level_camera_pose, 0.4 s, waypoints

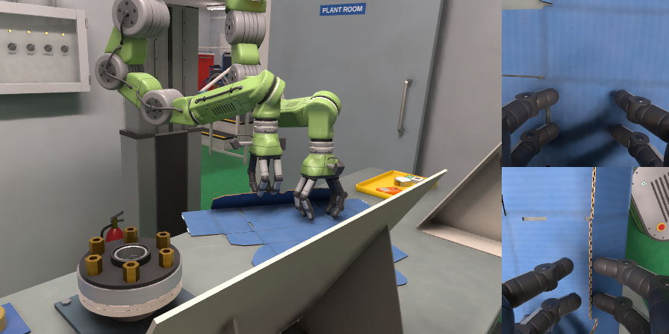R 49 328 947, 3 100 -8, -33 9 94, 17, tips 18 -18 144, 18 15 143, -18 15 143, -18 -12 142. L 189 368 919, 5 99 -13, -94 0 -33, 50, tips 18 33 147, 18 -32 146, -18 -33 147, -18 33 147. Base. Camera 1269, 1 27 96, 100 -5 0
R512582487503600492467509594017t500500500i500500500m500500500r500500500 L547592480505599487406500467050t500500500i500500500m500500500r500500500 B500500500

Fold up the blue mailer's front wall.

R514584483503600492467508594038t500493503i500514504m500515505r500489504 L547597480505599487406500466050m500504501r500501502
